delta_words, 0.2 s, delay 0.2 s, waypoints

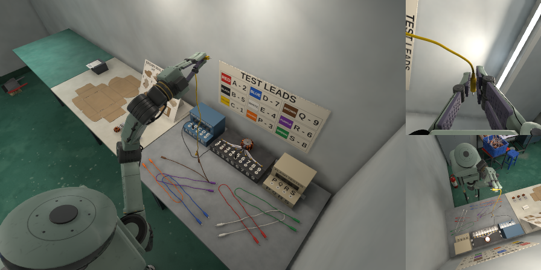R -27 388 639, 67 -19 72, -37 -92 11, 10. Base. Camera 1122, -3 77 64, 100 4 0

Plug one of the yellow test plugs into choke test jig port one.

R left 50 up 140 near 60 tipaway 27 tipright 26 close 10 B500500500
